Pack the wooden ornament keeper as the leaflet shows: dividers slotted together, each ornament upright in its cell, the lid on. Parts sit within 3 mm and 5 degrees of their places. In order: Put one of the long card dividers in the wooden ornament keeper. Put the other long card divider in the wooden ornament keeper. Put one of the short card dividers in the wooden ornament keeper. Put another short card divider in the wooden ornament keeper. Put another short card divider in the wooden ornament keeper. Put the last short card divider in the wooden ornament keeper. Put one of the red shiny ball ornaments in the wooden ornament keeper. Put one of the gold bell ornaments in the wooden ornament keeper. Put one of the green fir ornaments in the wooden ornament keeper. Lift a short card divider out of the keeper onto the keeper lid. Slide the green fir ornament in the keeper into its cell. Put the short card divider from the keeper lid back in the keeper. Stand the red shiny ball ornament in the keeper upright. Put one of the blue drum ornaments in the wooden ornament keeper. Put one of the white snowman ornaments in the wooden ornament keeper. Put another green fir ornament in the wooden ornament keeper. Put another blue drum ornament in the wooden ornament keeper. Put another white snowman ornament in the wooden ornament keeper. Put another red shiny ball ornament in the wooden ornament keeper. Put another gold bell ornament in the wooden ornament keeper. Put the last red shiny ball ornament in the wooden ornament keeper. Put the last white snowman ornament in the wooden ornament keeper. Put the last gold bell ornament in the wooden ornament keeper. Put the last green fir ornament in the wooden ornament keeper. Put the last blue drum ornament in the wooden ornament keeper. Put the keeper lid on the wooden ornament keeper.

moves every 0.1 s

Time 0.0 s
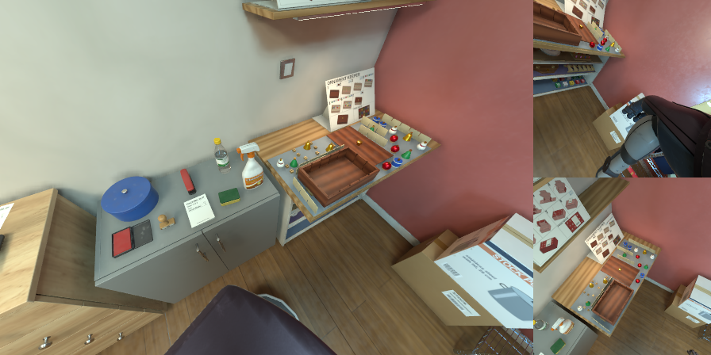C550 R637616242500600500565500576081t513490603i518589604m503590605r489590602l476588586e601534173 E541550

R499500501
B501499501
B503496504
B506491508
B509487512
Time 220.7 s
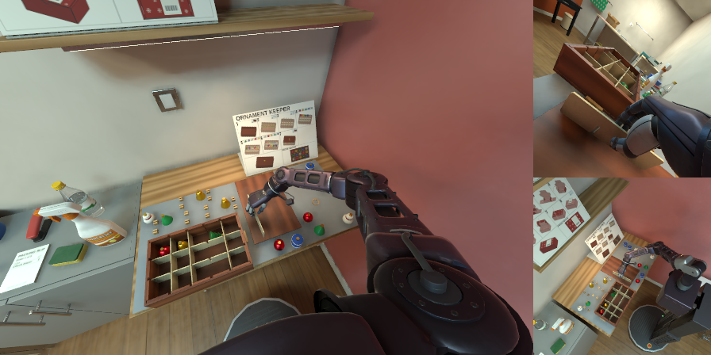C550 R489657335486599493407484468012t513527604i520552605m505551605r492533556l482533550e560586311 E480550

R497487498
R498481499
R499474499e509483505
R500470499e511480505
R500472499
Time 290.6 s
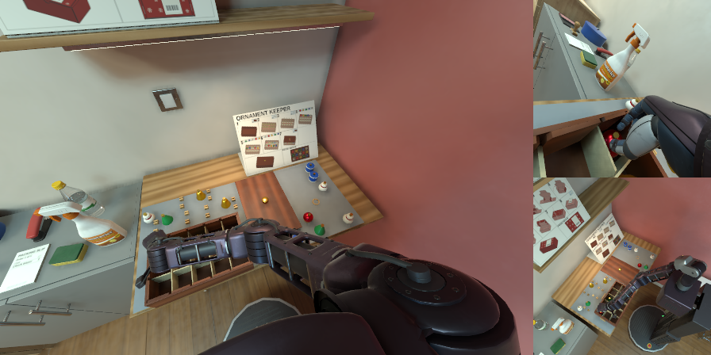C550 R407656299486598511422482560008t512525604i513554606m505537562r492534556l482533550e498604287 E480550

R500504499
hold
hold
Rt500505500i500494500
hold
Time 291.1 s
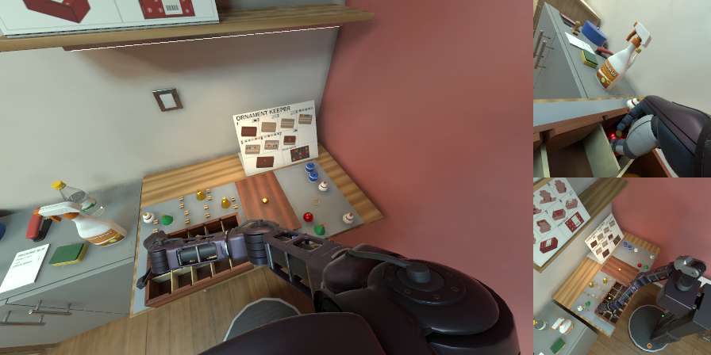C550 R407657299486598511422482559007t512526604i513553606m505537562r492534556l482533550e498604287 E480550

Rt501505500i501494500
Rt501501500i501496499
R500501500500501499500t501504499i501494498m500500498r500500499l500500499
R500501500m500500497r500500498l500500498
Rr500500497
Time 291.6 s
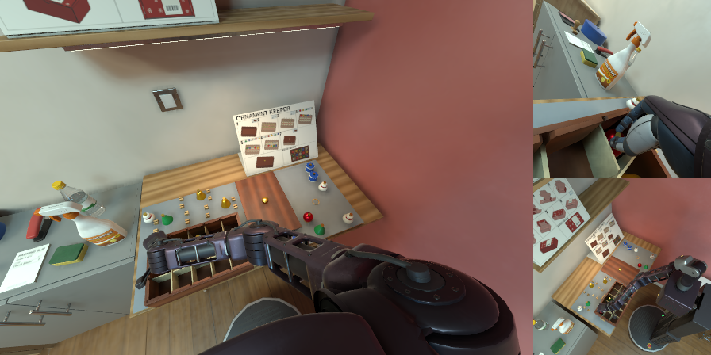C550 R407657299487598511422483560003t513528605i513549606m505537560r492534554l482533549e498604287 E480550

Rm500500497l500500498
Rr500500498
Rr500501498l500501498
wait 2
R500501500
R500500500
R500499500
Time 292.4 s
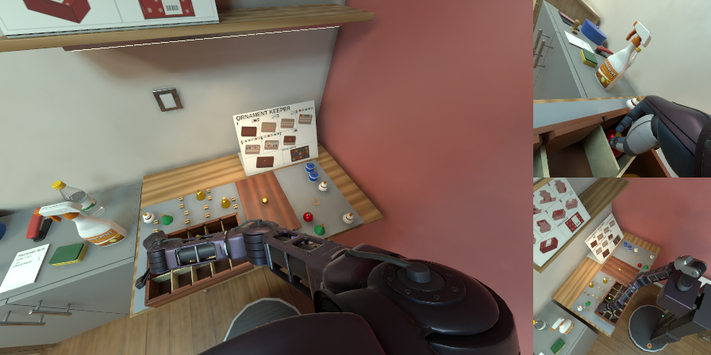C550 R407657299487598511422483560002t513528605i513548605m505537558r492535551l482534546e498604287 E480550

R500498500
R500497500t500505499i501495499
R501496500
R502497501498501498500
R502498502496502495500
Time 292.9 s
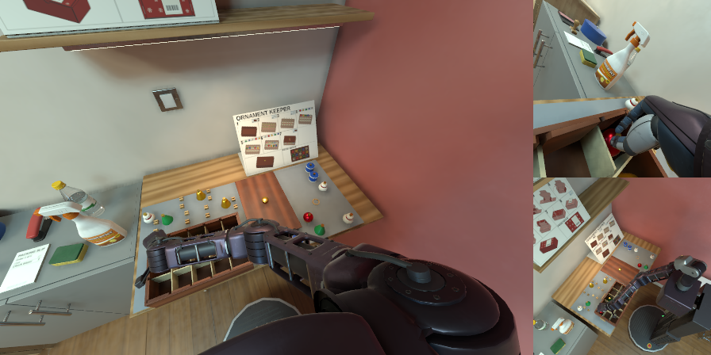C550 R407655300488599511422484561000t513529605i514547606m505537558r492535551l482534546e498604288 E480550

R502499502495502495500e494492504
R502499502496502495500
hold
R500499500499501499500
hold
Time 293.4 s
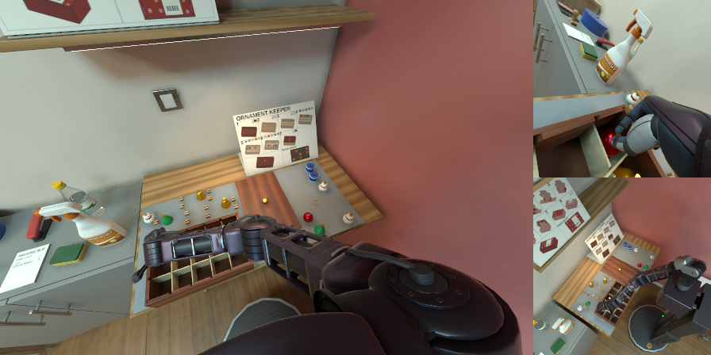C550 R408655300494600506423492563000t513529605i514547606m505537558r492535551l482534546e496602289 E480550

hold
hold
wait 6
R500499500495500502500t501505498e503498506
R500500500491500505500e506496511
R500500501490500506500
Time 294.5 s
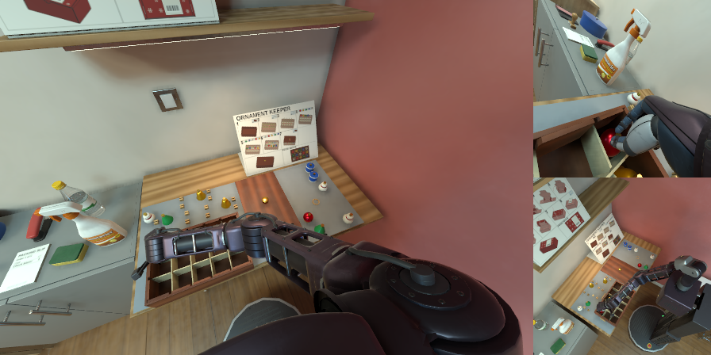C550 R408655300491600499424494564000t513529604i514547606m505537558r492535551l482534546e497601291 E480550

R500500501491500505500e506496509
R500499500494500503500
hold
hold
R500500499
R500500499
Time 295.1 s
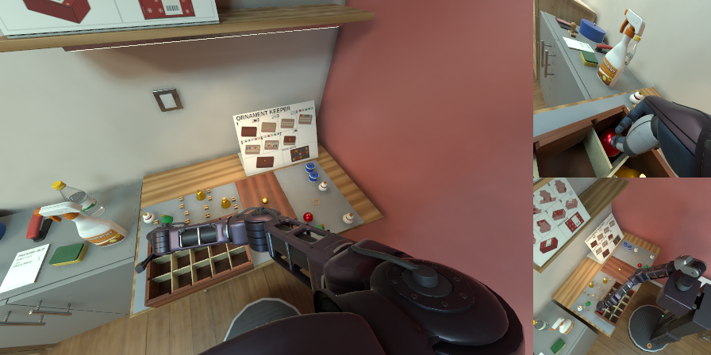C550 R408655300487599491424496565000t513529604i514547606m505537558r492535551l482534546e499600293 E480550

hold
Rt502504499
hold
hold
R500500499
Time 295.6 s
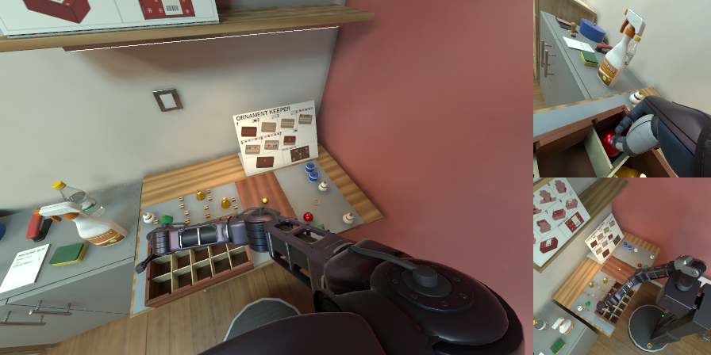C550 R408655300487599491424496565000t514529604i514547606m505537558r492535551l482534546e499600293 E480550

R499501499
R499502499
R500502499
hold
hold
hold
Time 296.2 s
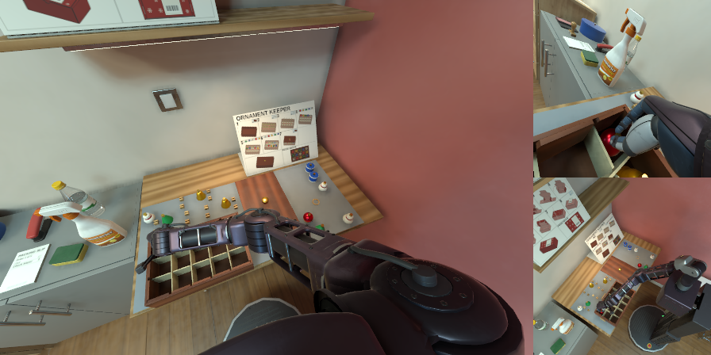C550 R408656300487599491424496565000t514529604i514547606m505537558r492535551l482534546e498600292 E480550

Rt500502499i500498499
Rt500499500i500499500
Rt500498500i500502500
Rt500496500i500504500
Rt500496500i499505500
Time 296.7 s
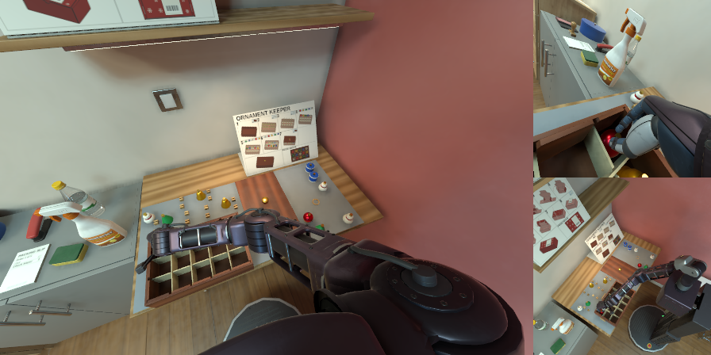C550 R408656300487599491424496565005t514526604i514550605m505537558r492535551l482534546e498600292 E480550

Rt500499500i499505500m500500501r500500501l500500501
Rt499500500m500499503r500499502
Rr500499503l500500501
Rm500500502l500500501
Rm500500502r500500502l501499503
Rr500500502
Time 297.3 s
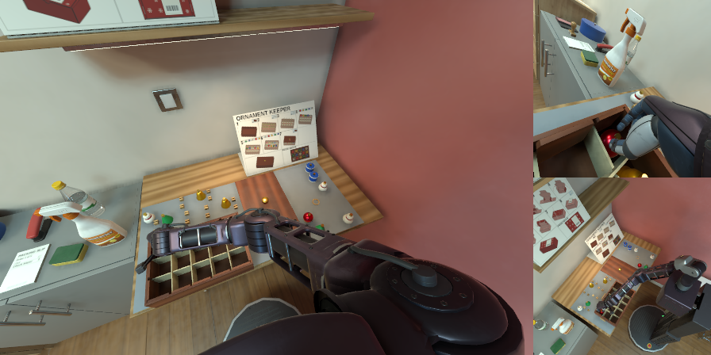C550 R408656300487599491424496565008t513525604i513554605m506536561r492534554l482534548e498600292 E480550

Rm500500501
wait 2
R499499500
R499497500
R500493499
R501489499
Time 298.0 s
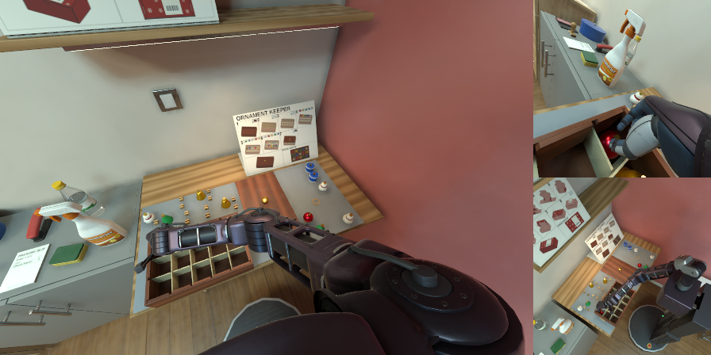C550 R408655300487599491424496565008t513525604i513554605m506536562r492534556l482533550e498600293 E480550

R500485499
R500483500
R500485500
R500488499
hold
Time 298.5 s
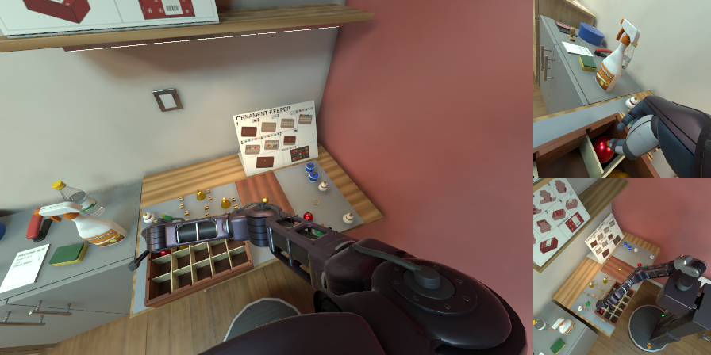C550 R408648300487599491424496565008t513525604i513554605m506536562r492534556l482533550e499598295 E480550

hold
hold
hold
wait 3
R503491501t500499500e502492510
R508485504e507486518
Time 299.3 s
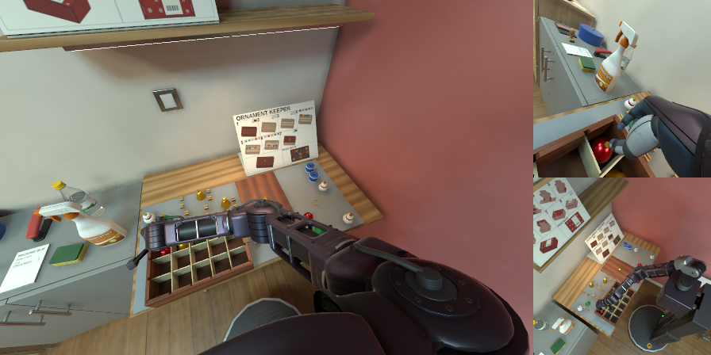C550 R409645301487599491424496565008t513524604i513554605m506536562r492534556l482533550e500597297 E480550

R521487512500502500500e519490521
R535493520500505499500e532497520
R547497527501507499500e543501520
R554499531501507498500e549501519
R556501532501507498500e552502515
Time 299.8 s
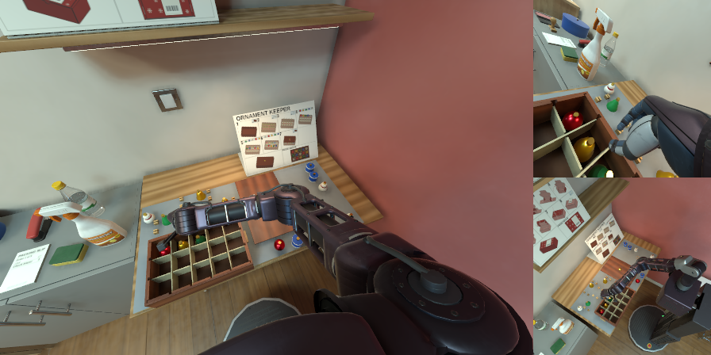C550 R429642313487599493430496572009t513524604i513554605m506536562r492534556l482533550e516595307 E480550

R556501532501507498500e552502510
R555500532501508498500e551498508
R556500533501508498500e551494507
R556500532501507498500e550491505
R556500532501507498500e549489502
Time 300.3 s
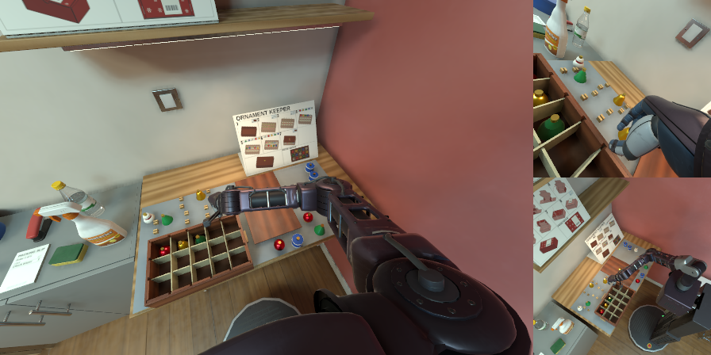C550 R455642328489599496439496579009t513524604i513554605m506536562r492534556l482533550e542593311 E480550

R556500532501508498500e547487499
R556500532501508498500e545486497
R555500532501507498500e542486495
R555499533502507499500e539484494
R555499533502508499500
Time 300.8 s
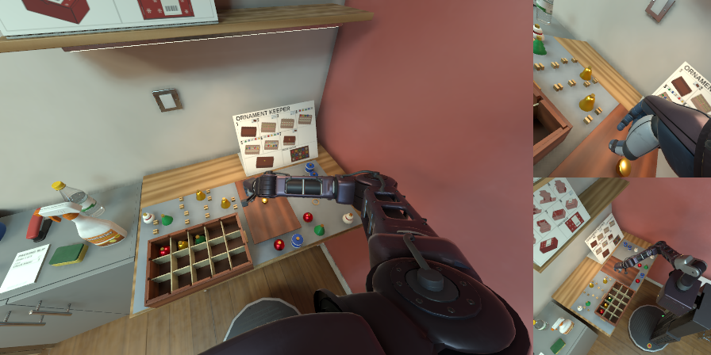C550 R486643346491600500451496587009t513524604i513554605m506536562r492534556l482533550e563586309 E480550

R556500532501508498500
R556500532501508498500
R556499533501507498500
R555499532501507499500
R555499532502508499500e519485494
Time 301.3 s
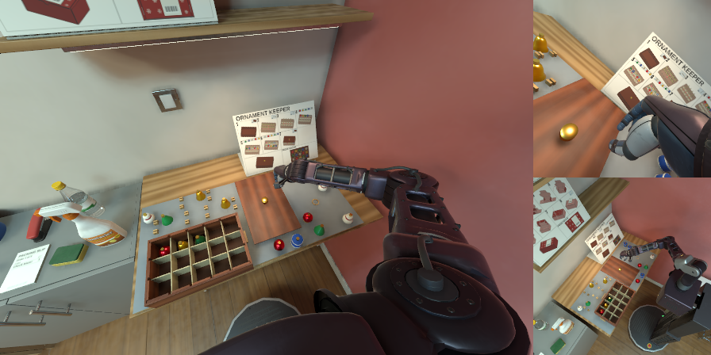C550 R514643363494600502463495593009t513524604i513554605m506536562r492534556l482533550e578579305 E480550

R554500532502508498500e514487496
R555500532502508498500e511488497
R555499532501507498500
R556499532501507498500
R552499531502507499500
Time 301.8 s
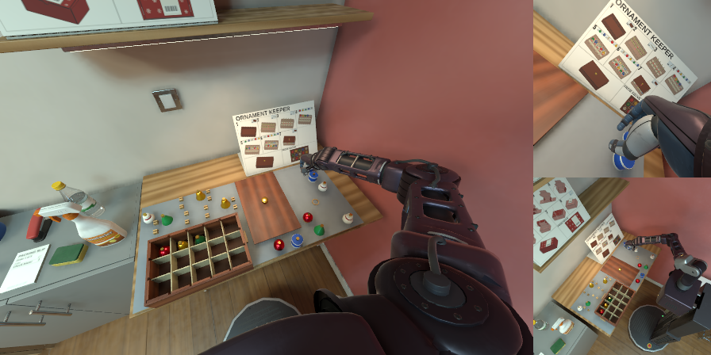C550 R542643380497600505475494597009t513524604i513554605m506536562r492534556l482533550e583573304 E480550

R546500527502507499500
R536506521501506498500
R526512515501504498500
R514517508
R506517503
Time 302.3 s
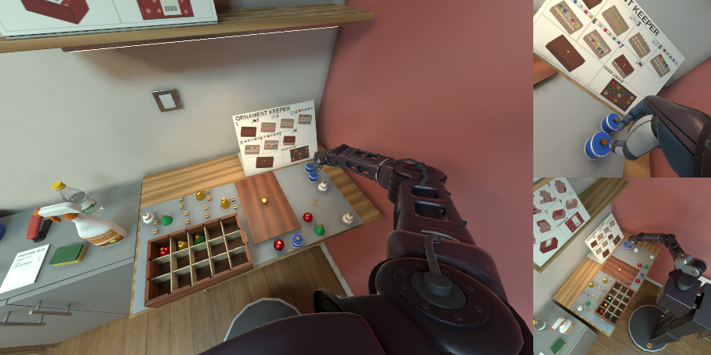C550 R557648389499600507481493598009t513524604i513554605m506536562r492534556l482533550e579575305 E480550

R501510500
R500503499
hold
hold
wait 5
R498499498
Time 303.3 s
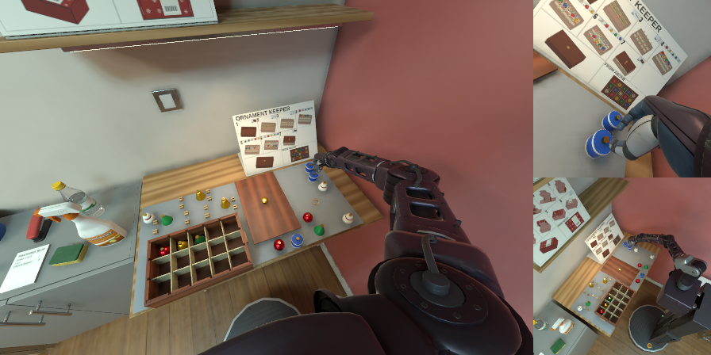C550 R557650389499600507481493598009t513524604i513554605m506536562r492534556l482533550e577576306 E480550

hold
R498499498
hold
hold
hold
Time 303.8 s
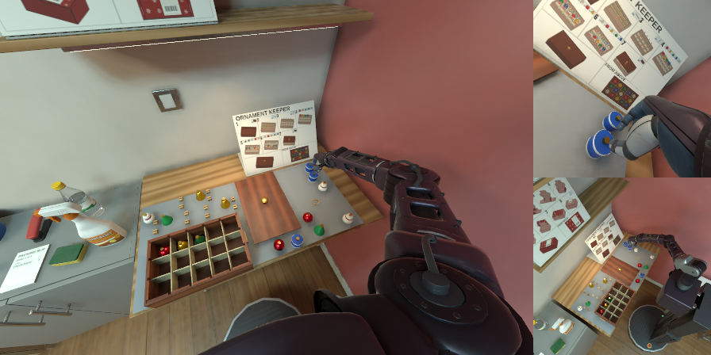C550 R557650389499600507481493598009t513524604i513554605m506536562r492534556l482533550e578576306 E480550

R500506500500501500500
R500514501
R499518501
R499516501
R500513500
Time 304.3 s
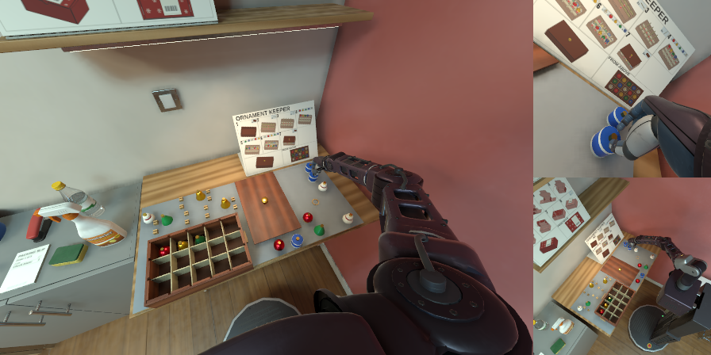C550 R557656390499600507482493598009t513524604i513554605m506536562r492534556l482533550e573581307 E480550

R500510499
R500506498
hold
R499500498
Rt499500500
hold
Rt499504500i500495500
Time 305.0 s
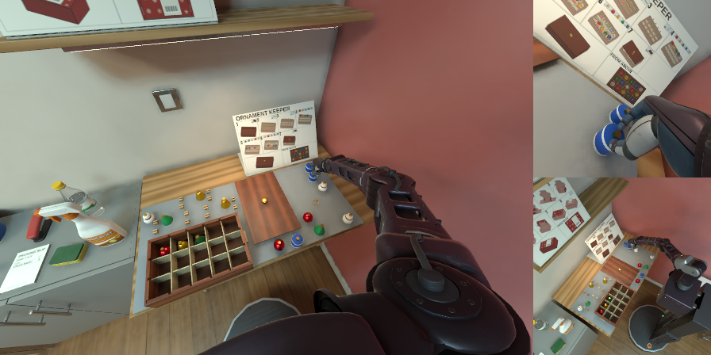C550 R557659390499600507482493598008t513524604i513554605m506536562r492534556l482533550e570583308 E480550

hold
Rt500504500i501494500
Rt500504500i500500499
Rt500504500
Rt500504500
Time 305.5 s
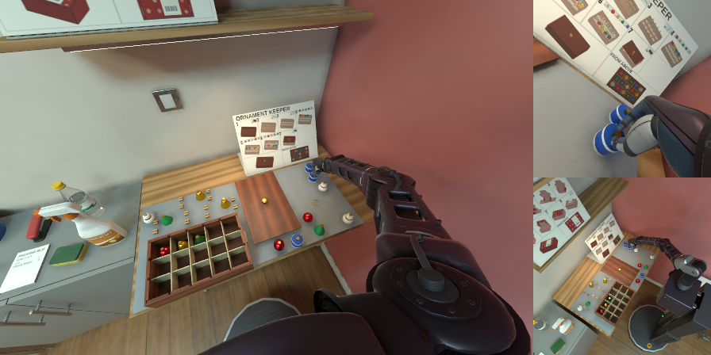C550 R557659390499600507482493598003t512529604i513551606m506536562r492534556l482533550e570583308 E480550

Rt501501499i501494499
Rt500502499i501492499m500500498r500500498l500500498
Rm500500497
Rt500503499r500500497l500500498
Ri501495498m500500498
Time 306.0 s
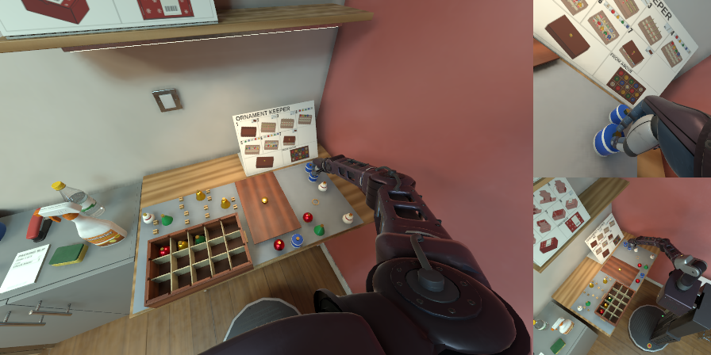C550 R557659390499600507482493598002t512529604i513550606m506536560r492533553l482533548e570583307 E480550

Rm500500498l500501499
hold
Ri500496499r500501499l500501499
R499493498
R499483499
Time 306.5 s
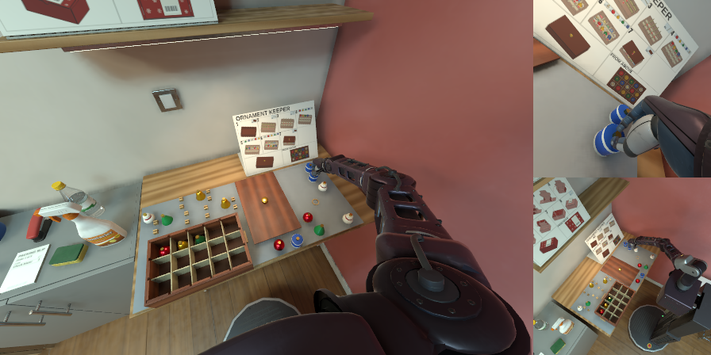C550 R557659390499600507482493598002t512529604i513550605m506536558r492534552l482534547e571582307 E480550

R498468498e521477498
R495457496e526471495
R486455489500499501500
R475461481500497501500
R462473473500492500500
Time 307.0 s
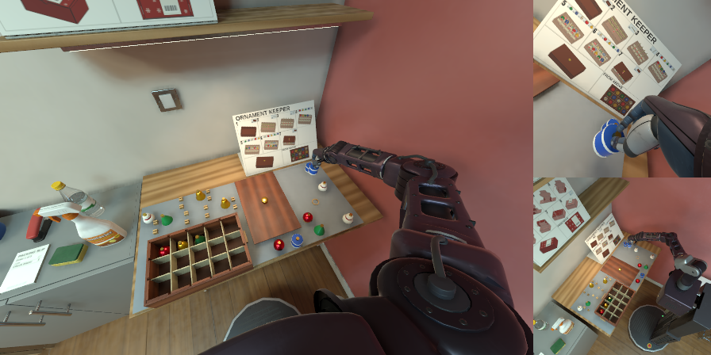C550 R552641386498600507481493598002t512529604i513550605m506536558r492534552l482534546e582571304 E480550

R452486467500487500500
R446495462499485500500
R445499461499486500500
R444500461499487500500e496504502
R444500460500487501500e492505505
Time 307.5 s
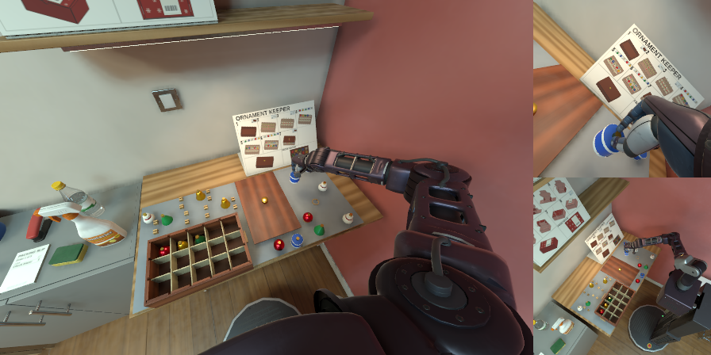C550 R527637369498600506459493591002t512529604i513550605m506536558r492534552l482534546e585571303 E480550

R444499461500486501500e489508506
R445500461499486500500e486511507
R445500461499487500500e481513509
R445500461500487500500e478514510
R444500461500487500500e474515511
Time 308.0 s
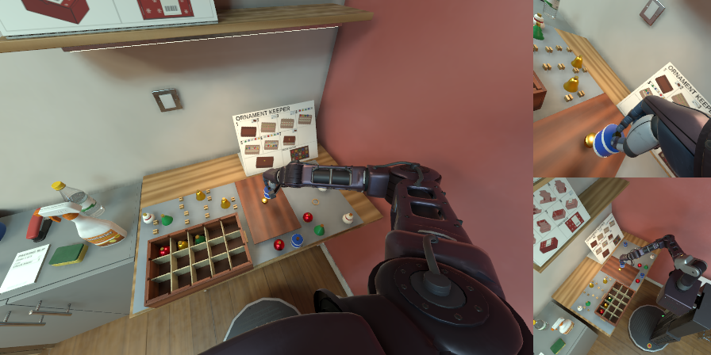C550 R502637351496600506442493581002t512529604i513550605m506536558r492534552l482534546e577577307 E480550

R445500462500487500500e471515511
R445499462500487501500e467514511
R445499461500487501500
R445499461500487500500
R445500461500487500500
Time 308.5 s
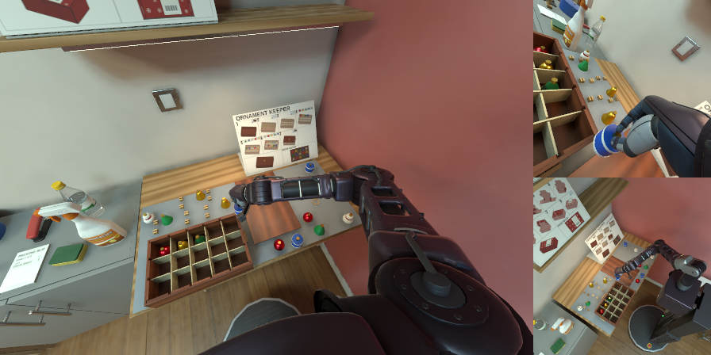C550 R475637332494600505425492566002t512529604i513550605m506536558r492534552l482534546e559584312 E480550

R450500465500488500500
R457500469500489500500e462506504
R467504476500492500500
R477510483500495500500
R487514490
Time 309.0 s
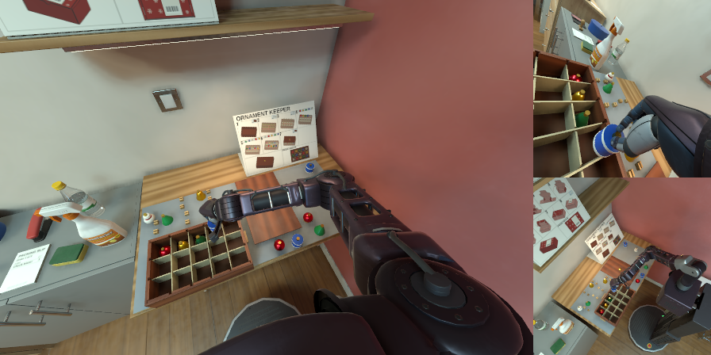C550 R453639317494600504414493551002t512529604i513550605m506536558r492534552l482534546e542589313 E480550

R494516495
R498512498t501505499r499500499
hold
hold
hold
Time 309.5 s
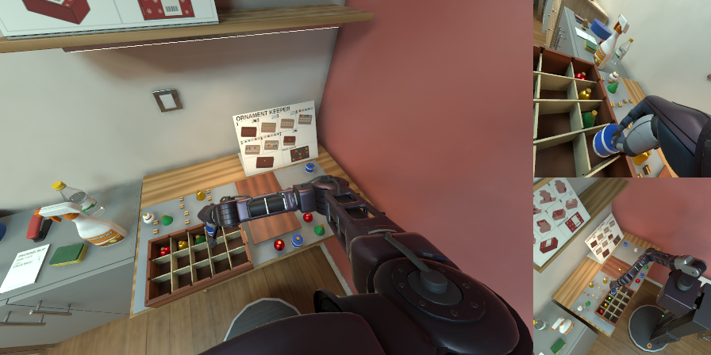C550 R451644316494600504414493550002t513529604i513550605m506536558r491534551l482534546e540592312 E480550

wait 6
R499501499
hold
hold
hold
R499506499
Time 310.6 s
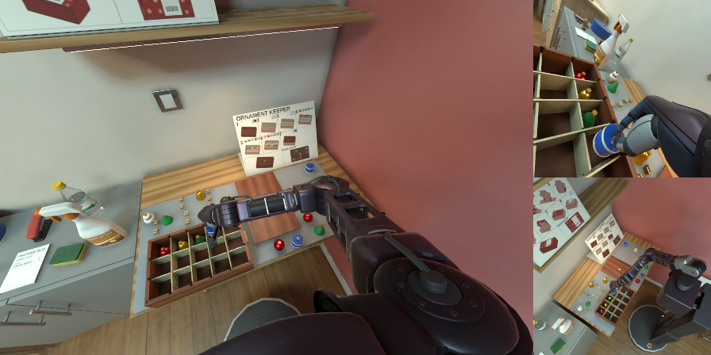C550 R451644316494600503414493550002t513529604i513550605m506536558r491534551l482534546e540592311 E480550

R499514499
R499522499
R499525499
R499523499
R499516499
